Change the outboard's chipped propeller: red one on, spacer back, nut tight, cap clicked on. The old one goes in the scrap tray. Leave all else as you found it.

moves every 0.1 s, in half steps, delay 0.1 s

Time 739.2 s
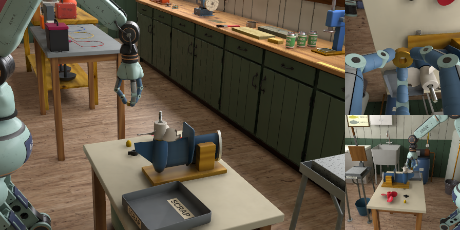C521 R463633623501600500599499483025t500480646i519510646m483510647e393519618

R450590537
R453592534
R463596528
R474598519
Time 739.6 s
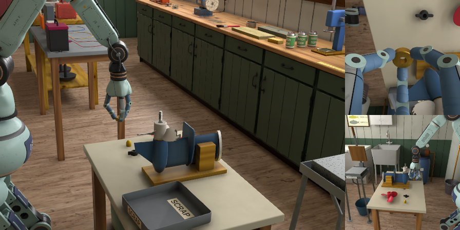C521 R451655632500600500599500483025t500479646i519510646m483510647e401524623

R483602511
R492600505
R497596502
R500588500i482492491m518491491
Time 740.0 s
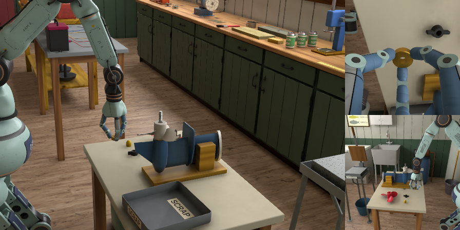C521 R447678634500600500599500483025t500480646i519510646m483510647e415537628

R500572500
R500550500
R500534500
R500524500
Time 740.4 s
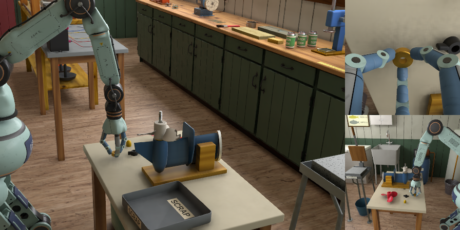C521 R448691634500600500599500483025t500480646i519511646m483510647e421545629

R500514500
hold
hold
R500500500
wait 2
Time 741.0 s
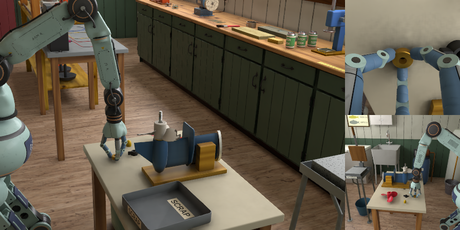C521 R448694634500600500599500483025t500480646i519510646m483510647e423548629

hold
R500500500
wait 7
Rt500510495i484493492m517493491
Rt500505498i493497497m508497497
Rt500499500i501500500m499500500
Rt500497500i502501500m498501500
Rt500495500i503502500m496502500
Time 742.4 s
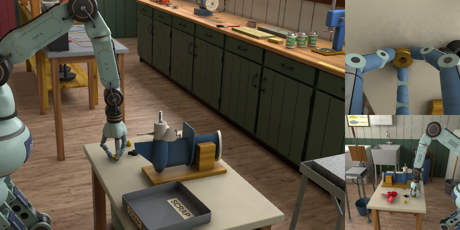C521 R448694634500600500599500483027t500479646i520511647m482511647e423548629

Rt500492500i506504500m492505500
Ri506504500
Ri504503500m495503500
hold
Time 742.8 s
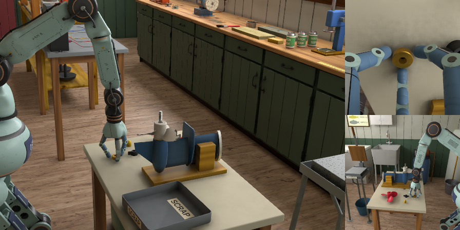C521 R448694634500600500599500483043t500470646i526514647m475515647e423548629

R500488500t500491500i508505500m492505499
R499470498
R497442499
R500416500
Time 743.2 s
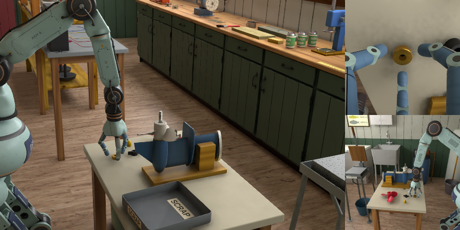C521 R448691634500600500599500483056t500464646i531518647m469518646e421545629

R502398499m499500500
R503392498
R510390494
R518392487
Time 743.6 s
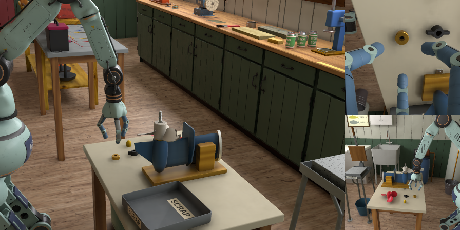C521 R448670634501600500599499483062t500461646i534520647m466519646e408530626

R530398476
R542404469
R550408463
R554410461
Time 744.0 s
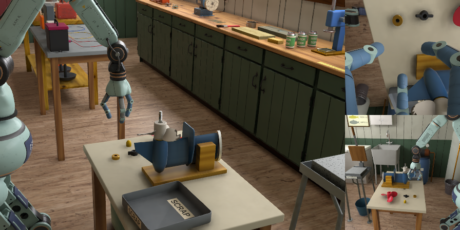C521 R454647629501600500599499483062t500461646i534520647m466519646e395520621

R559414458
R563422453
R569434449
R576446445
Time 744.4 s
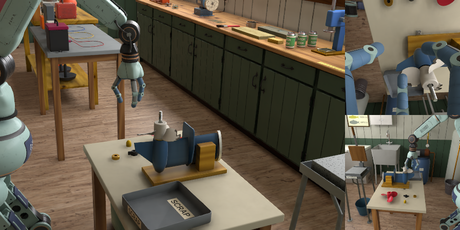C521 R468627618500600501599500483062t500461646i534520647m466519646e394519616

R582464439
R585480437
R577504442
R561530454
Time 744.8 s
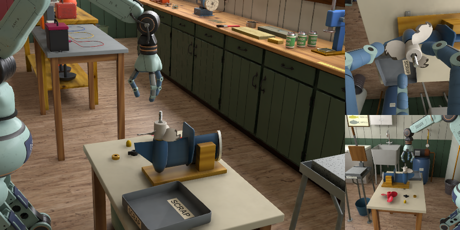C521 R483619607500600501599500483062t500461646i534520647m466519646e403525612

R538552471
R515564490
R502568499
R500568500
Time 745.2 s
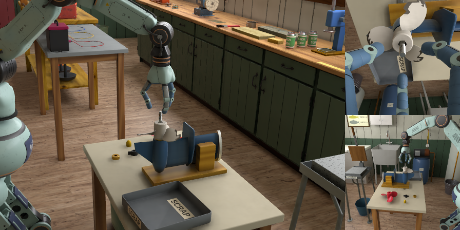C521 R492631600500600500599500483062t500461646i534520647m466519646e414534609

R500562500
R500550500
R500530500
R498512501
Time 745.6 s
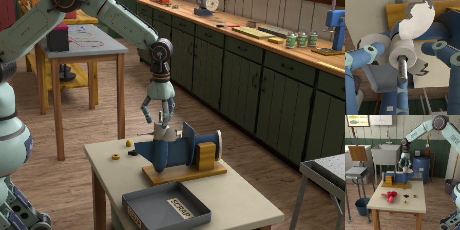C521 R492643600500600500599500483062t500461646i534520647m466519646e417538609

R498502501
hold
Rt500502500i498499500m501499500
Rt500505500i496497500m504498500
hold
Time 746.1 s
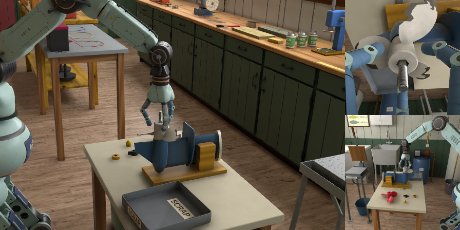C521 R492644600500600500599500483061t500462646i534519647m467519646e417538609

Rt500504500i495497500m504498500
Rt500504500i495498500m504498500
Rt500504500i495498500
Rt500504500i495498500m503498500
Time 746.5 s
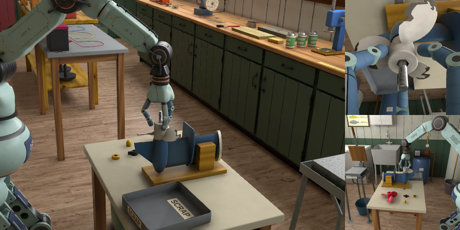C521 R492644600500600500599500483049t500468646i528516647m471517646e417538609

Rt500504500i496497500m503498500
Rt500504500i496497500m503498500
Rt500499500i500500499m503498500
Rt500499500i500500499m501500500
Rt500506498i491495497m507496498
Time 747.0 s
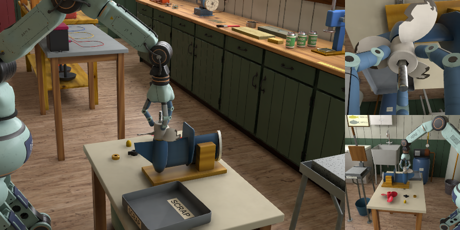C521 R492644600500600500599500483043t500470647i525515647m474515646e417538609

Rt500515495i482489492m516491493
Rt500521492i474485487m524486488
hold
R500490500
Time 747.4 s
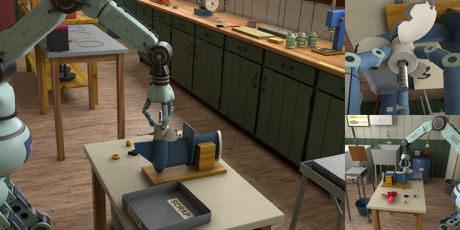C521 R492644600500600500599500483038t500473646i523514646m476514646e417538609

R500478500
R500462500
R500450500
R500436500
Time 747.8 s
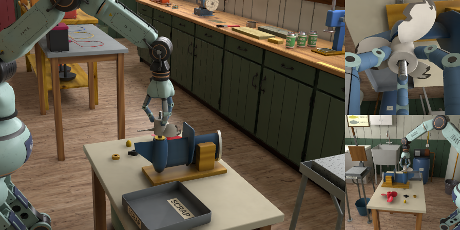C521 R492639600500600500599500483038t500473646i523514646m476514646e416537609

R500428500
R500424500
R500422500
R500422493
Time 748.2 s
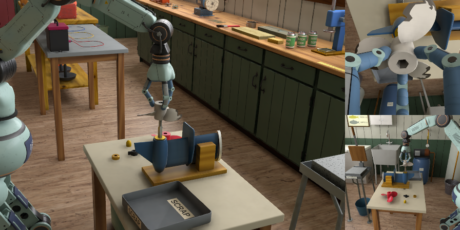C521 R492623600500600500599500483038t500473646i523514646m476514646e411532609

R503424482
R507446455
R513476423
R516500402498498501500
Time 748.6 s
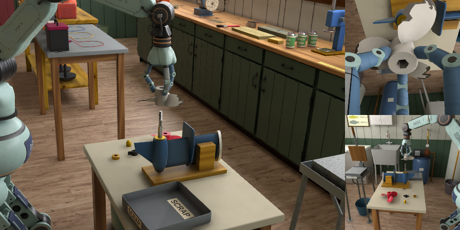C521 R494610590500600500599500483038t500473646i523514646m476514646e410531605

R516512395
R516526398
R515536400
R514550406
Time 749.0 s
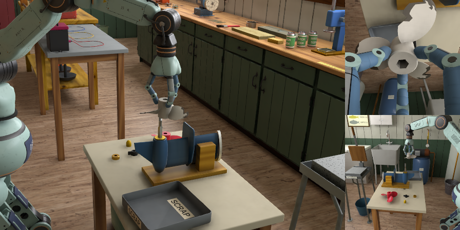C521 R497614571500600500599501484038t500473646i523514646m476514646e414536598

R513560412
R512570421
R512580429
R509586440
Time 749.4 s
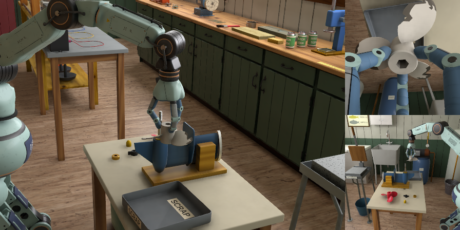C521 R499628552499600500599501484038t500473646i523514646m476514646e421547587

R507596451
R504598469
R503602482
R502604492
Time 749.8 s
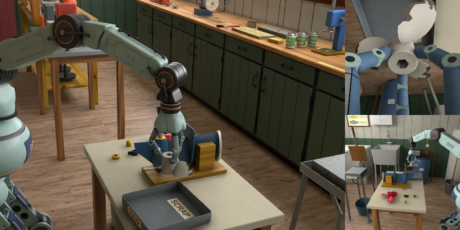C521 R501650543499600500599501484038t500473646i523514646m476514646e426560580

R501602497
R498596501
R499590503
R501572502
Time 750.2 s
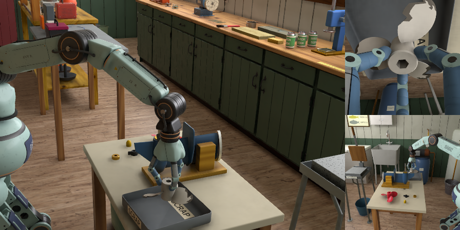C521 R501672542500600500599500484038t500473646i523514646m476514646e430572578

R500550500
R498534501
R498524501
R500514500
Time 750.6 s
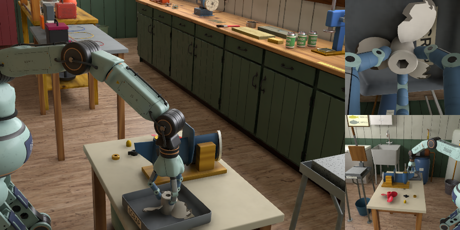C521 R501683542500600500599500484038t500473646i523514646m476514646e432580577

hold
hold
R500498500
hold
R500500500i475487487m523487489
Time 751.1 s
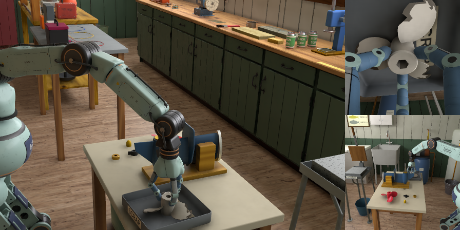C521 R501683542500600500599500484038t500473646i523514646m476514646e432581577

hold
hold
R500498500
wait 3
R500500500t500511496i485491494m514492494
Rt500502499i497498499m503499499
Rt500498500i501501500m499501500
Rt500496500i503502500m497502500
Rt500492500i507504500m494504500
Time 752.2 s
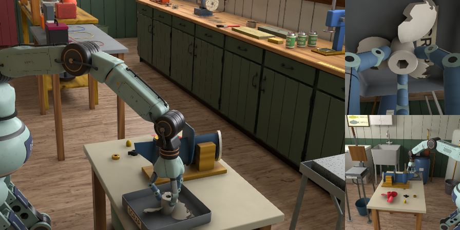C521 R501683542500600500599500484041t500472646i524515646m475515646e432581577

Rt500492500i508504500m493504500
Ri506503500m495503500
Rt500498500i503501500
R500494500t500497500i504501500m497502500
